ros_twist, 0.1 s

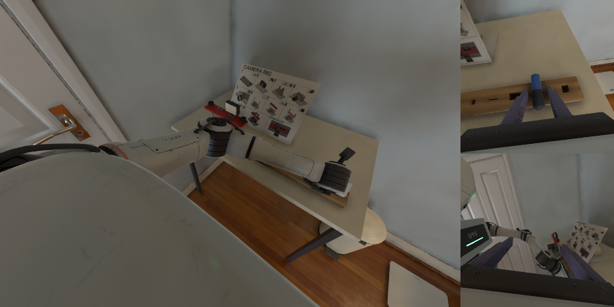R 434 -165 1195, 2 100 -7, 94 -4 -34, 128. L 597 -15 850, 61 1 -79, 0 -100 0, 50. Base. Head 38 48. Camera 132 49 1362, 53 41 -74, 62 -79 0

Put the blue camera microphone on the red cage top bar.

right_twist: {linear: {x: 0.000, y: 0.000, z: 0.000}, angular: {x: 0.00, y: 0.00, z: 0.00}}
right_gripper: {position: 0.128}
left_twist: {linear: {x: 0.005, y: -0.007, z: 0.000}, angular: {x: 0.00, y: 0.00, z: 0.00}}
left_gripper: {position: 0.010}
cmd_vel: {linear: {x: 0.000, y: 0.000}, angular: {z: 0.00}}
head: {pan: 0.00, tilt: 0.00}
